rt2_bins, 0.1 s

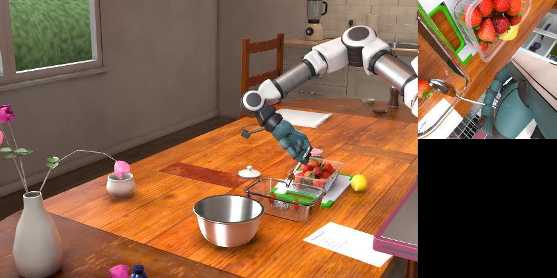R 660 -45 145, -73 51 -44, -35 -85 -41, 0, tips 18 38 106, 20 50 108, 7 45 62, -10 43 55. Camera 103 1327 643, 52 -81 -28, -84 -54 0

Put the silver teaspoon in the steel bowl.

0 128 129 139 128 127 132 254 128 128 128 128 128 128 128 128 128 128 128 128
